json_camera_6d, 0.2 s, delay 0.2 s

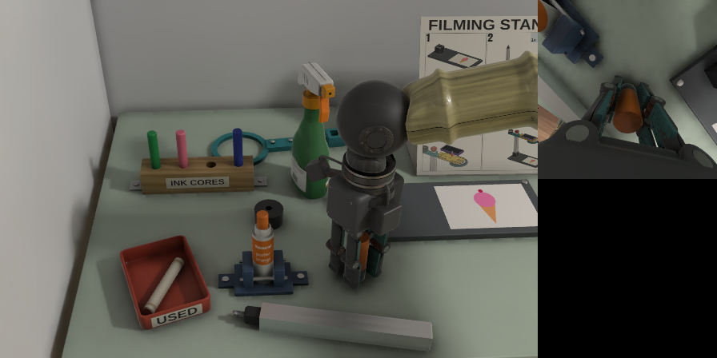R 117 112 882, -1 78 63, 82 -35 45, 26. Camera 663, 0 -78 -62
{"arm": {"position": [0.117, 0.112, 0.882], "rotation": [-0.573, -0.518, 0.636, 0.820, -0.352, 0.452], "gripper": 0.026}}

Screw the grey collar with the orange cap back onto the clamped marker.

{"arm": {"position": [0.114, 0.062, 0.842], "rotation": [-0.606, -0.503, 0.616, 0.795, -0.372, 0.479], "gripper": 0.022}}
